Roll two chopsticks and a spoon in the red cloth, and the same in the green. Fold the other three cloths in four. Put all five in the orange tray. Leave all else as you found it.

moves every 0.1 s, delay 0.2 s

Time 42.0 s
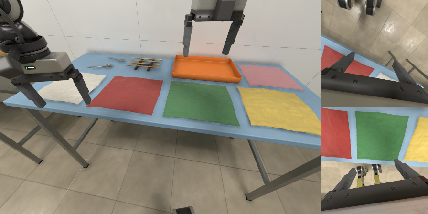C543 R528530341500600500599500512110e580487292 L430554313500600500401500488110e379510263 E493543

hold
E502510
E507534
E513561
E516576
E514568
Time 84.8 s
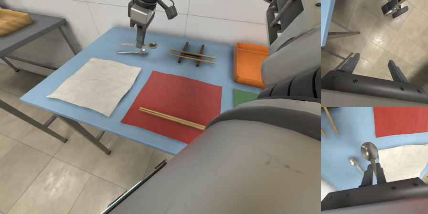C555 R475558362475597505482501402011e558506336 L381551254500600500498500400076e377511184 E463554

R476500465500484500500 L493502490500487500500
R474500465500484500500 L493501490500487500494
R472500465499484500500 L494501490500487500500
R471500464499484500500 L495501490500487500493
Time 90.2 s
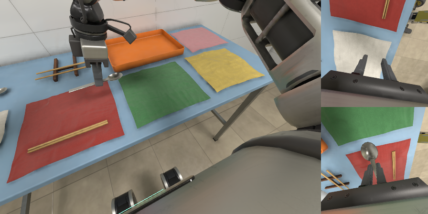C552 R461559324476597492530500405011e546504321 L383554279500600500530500404040e367518211 E483551

hold
hold
hold
hold
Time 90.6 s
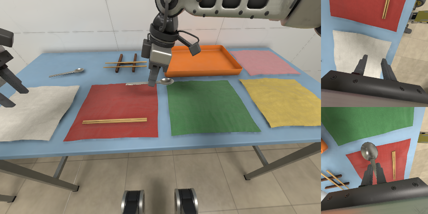C549 R489560329474597500501500400011e569505302 L402555308500600500501500400040e367519248 E499549

hold
hold
R488502492
R474504483
R463507475500499500500
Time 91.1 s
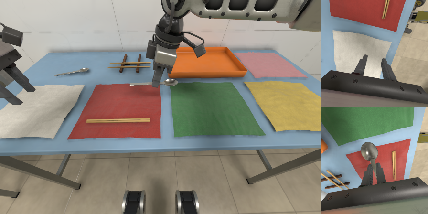C549 R490560329474597500499500400011e569505301 L403555310500600500500500400040e367519250 E500549

R459510471
R460513471500499500500
R465513475
R472514480500499501500
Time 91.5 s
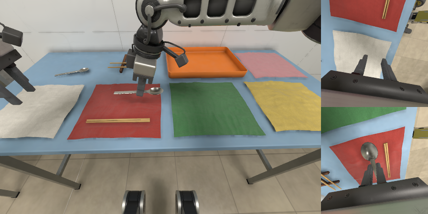C549 R477563320475597500500500400011e560505303 L403555310500600500500500400040e367519250 E500549

R478515484500499501500
R484517488
R489518491
R494515494
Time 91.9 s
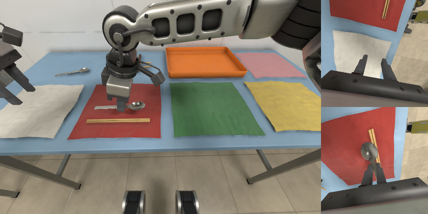C549 R463570310474597499502500400011e548507304 L403555310500600500500500400040e367519250 E500549

R498511497
hold
R500502500
hold
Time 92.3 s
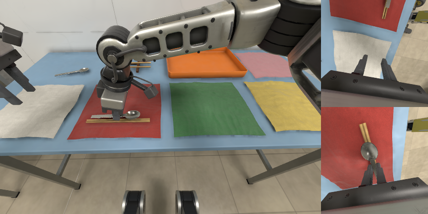C549 R461575308474597500502500400011e546509304 L403555310500600500500500400040e367519250 E500549

hold
R500501500
R500503500
R500506501
R500507501
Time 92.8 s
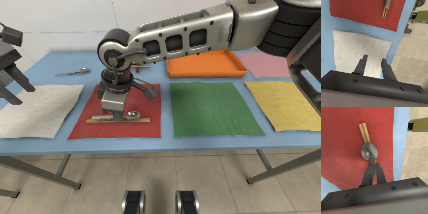C549 R461576308474597500502500400011e546509304 L403555310500600500500500400040e367519250 E500549

R500505501
R500503501
hold
R500501500
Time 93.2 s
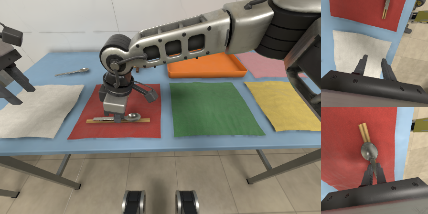C549 R461579308474597499502500400011e545511305 L403555310500600500500500400040e367519250 E500549

hold
hold
R500500500500500500511
hold
hold
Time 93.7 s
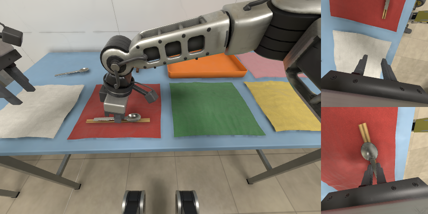C549 R461579308474597500502500400012e545511305 L403555310500600500500500400040e367519250 E500549

hold
hold
hold
R500493500 L500502499
R501487500 L501504499
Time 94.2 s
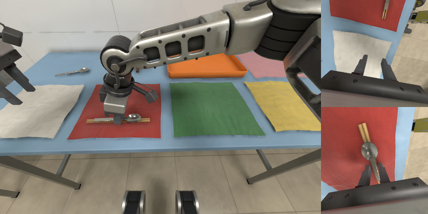C549 R461579308474597499502500400022e545511305 L403555310500600500500500400040e367519250 E500549

R503485500500500499500 L503506497
R506487499500500498500e502488497 L507509494500500500494
R513491496500500495500 L514512491500499500500
R522496491500500491500 L522514488500499500496
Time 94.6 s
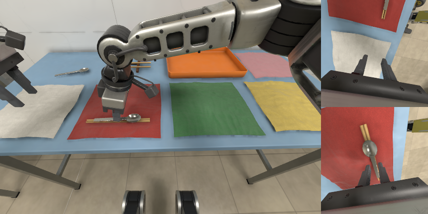C549 R461574308475597500502500400022e546509304 L404557309500600500500500400040e367519249 E500549

R531499487500500490500 L530516485500499500500
R536500484500500489500 L535518483500499500495
R535500484500500489500 L535519483500499500500
R531500486500500490500 L531519485
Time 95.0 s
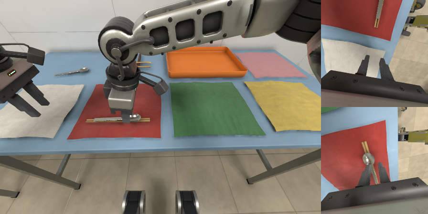C549 R472572304487599500502500400022e549503303 L415563303500600500501500400025e367520250 E500549

R525502490500500493500 L524518489500499499500
R519505493500499496500 L519517493
R514509495 L515517496
R511512497 L513516497
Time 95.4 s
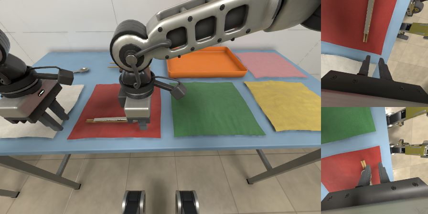C549 R484573299499600500502500400022e554499301 L427571297500600500502500400025e368520254 E500549

R507511498 L508513498e503499507
R504509499 L504509500e502497504
L502504500e501500502
Le501501501
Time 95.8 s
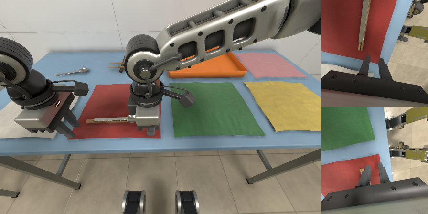C549 R488578298500600500503500400022e557501302 L431578296500600500502500400025e370521258 E500549

R500500500
hold
L500501500
R500502500 L500502500
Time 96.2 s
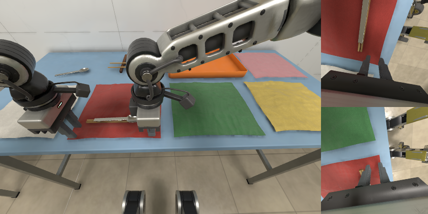C549 R489578298500600500503500400022e557501302 L432578296500600500502500400025e370521259 E500549

R500504499 L500504500
R500506499 L500506501
R500508498 L500508501
R500507499 L500507501
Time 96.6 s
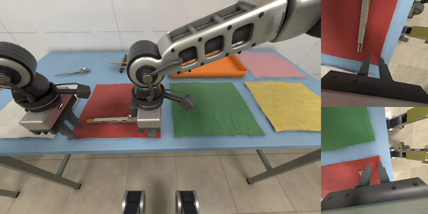C549 R489580297500600500503500400022e557502302 L432580297500600500502500400025e370521259 E500549

R500505499 L499505501
R500502500
hold
hold
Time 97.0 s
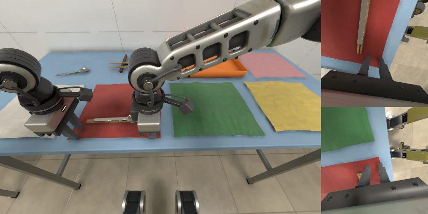C549 R489582297500600500503500400022e557503302 L431582297500600500502500400025e370522259 E500549

R500500500
R500501500 L500501500
hold
R500502500
L500502500500500500497
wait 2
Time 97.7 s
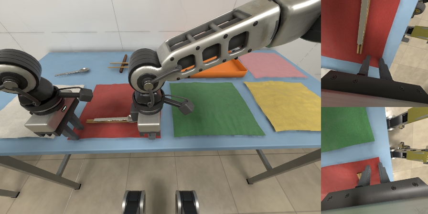C549 R489582297500600500503500400022e557503303 L431582297500600500502500400022e370522259 E500549

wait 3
R500502501500500500496 L500502500500500500496
L500501501
R500503502500501500495 L500501502500500500495
R500502503 L500502503
R500502503 L500502503500500500496
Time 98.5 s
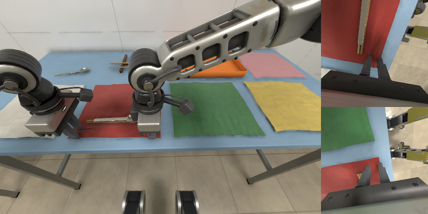C549 R489582297500600500503500400022e557503303 L431582297500600500502500400014e370522259 E500549

R500502503500500500495
R500503503 L500502502500500500497
R501503503500500500496 L500502503
R501503503 L500502503500500500497
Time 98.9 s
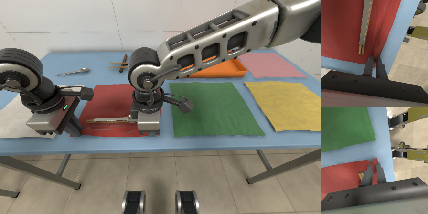C549 R488582298500600500502500400013e557504303 L431582298500600500502500400006e370522260 E500549

R501503503500500499497 L500502502
L500502502
R500503501500500500497
hold
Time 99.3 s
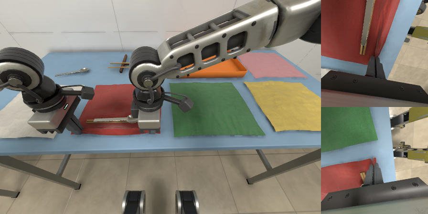C549 R488582299500600500502500400002e557504303 L432582299500600500502500400002e371522260 E500549

R500502501
R500502501500500499504
hold
hold
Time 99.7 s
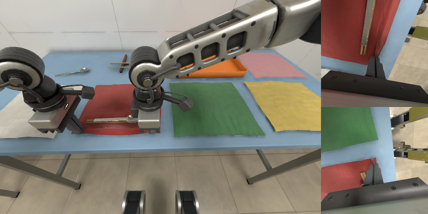C549 R488582299500600500502500400002e557504303 L432582299500600500502500400002e371522261 E500549

hold
hold
R501503500
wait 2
R500501501498500500500 L500501501498500500500
R500499502497500500500 L500499501497500500500
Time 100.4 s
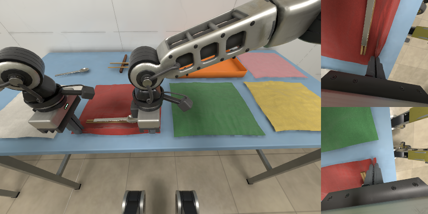C549 R488582299500600500502500400002e557504303 L432582299500600500502500400002e371522261 E500549

R500495502495500500500 L499496501496500500500
R500492502494500500500 L499493501494500500500
R500492504493500500500 L500492502493500500500
R500493505491500500500 L500492502491500500500
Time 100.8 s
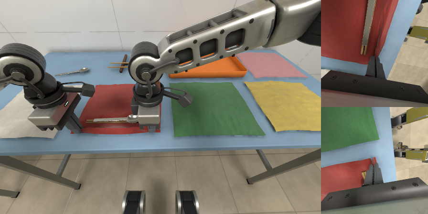C549 R488581300500600495502495400002e557505303 L431581299500600495502495400002e371521262 E500549

R500493504489500500500 L500492503489500500500
R500493504488500500500 L500493505488500500500
R500494506488500500500 L500494506488500499500
R500495506488500499500 L500495506488500499500
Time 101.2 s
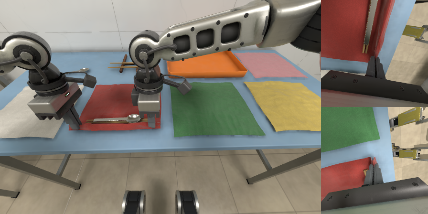C549 R488578302500598481502481402002e558507304 L431577300500598481502481402002e373520266 E500549

R500496506488500499500 L500496506488500500500
R499497506488500500500 L500497506488500500500
R499498506488500500500 L500498506488500500500
R500498506488500500500 L500498507488500500500
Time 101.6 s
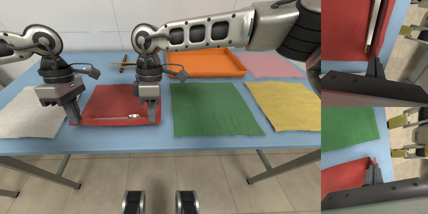C549 R489575304501593463502463407002e557512305 L432575303501593464502464407002e378520273 E500549

R500499507488500500500 L500499507488500500500
R500500507487500499500 L499500507487500500500
R500501507487500499500 L499502507487500500500e514501515
R500502507488500500500 L500502507488500500500e515498515
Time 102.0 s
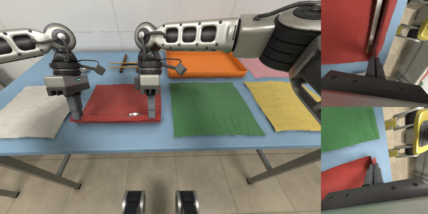C549 R488575307500585447502447415002e553517306 L431575306501585447502447415002e383520280 E500549

R500503506491500500500 L500501506491500500500e513496512
R500502504494500500500 L500502504494500500500e509498508
Le505500505
L500501500499500500500
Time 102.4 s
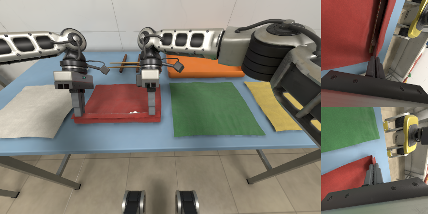C549 R488575310501575433502433425002e547524306 L431575309501575434502434425002e390520287 E500549

R500501500
hold
hold
hold
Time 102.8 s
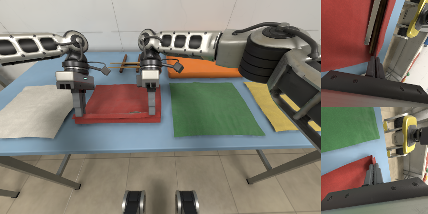C549 R488576310501574433502433426002e546524306 L431576309502574433502433426002e390520288 E500549

R500500501499500500500 L500500502
R500500503 L500500503e503495502
R500500504 L500500504499500500500e505492503
R500500504 L500500504e506495505
R500500505499500499500 L500500505e505497504
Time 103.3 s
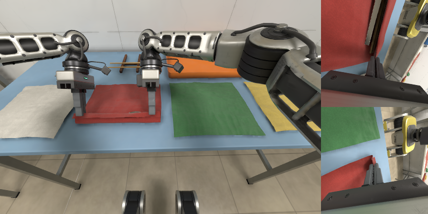C549 R488576311501574432502432426002e546525306 L431576310501574433502433426002e391520288 E500549

R500500505 L500500505499501500500e505500504
R500500505 L499500505
R500500505 L500500505
R499501505 L500500505
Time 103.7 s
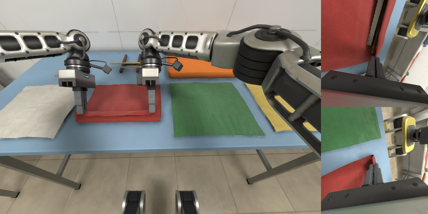C549 R488576313501573432501432427002e544525306 L431576312501573432502432427002e393518290 E500549

R500501505 L500501505e505496503
R500501505 L499501505e505495503
R500501505 L500501505e506495504
R500501505 L500501505
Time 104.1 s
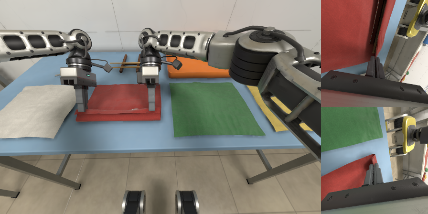C549 R488576315501573432501432427002e542526306 L431576314501573432501432427002e395518291 E500549

R500502504 L500502505
R500502503 L500502503
R500501502 L500501502
R500500502
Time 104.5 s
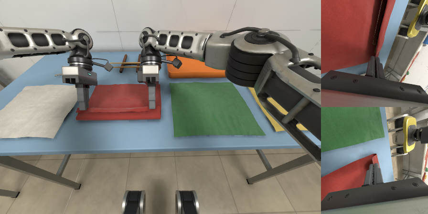C549 R488576317501573432501432427002e539526305 L431576316501573432502432427002e397517292 E500549

L500500501
hold
hold
R500500498500500500510 L500500498500500500505
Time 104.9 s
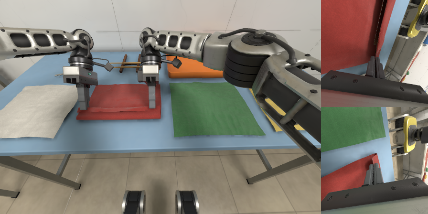C549 R488576318501573432501432427002e538527305 L431577317501573432502432427002e397517293 E500549

R500500497 L500500497500500500510
R500499497 L500499497
R500498497500500501508 L500498497500500500508
R500498497 L500497497
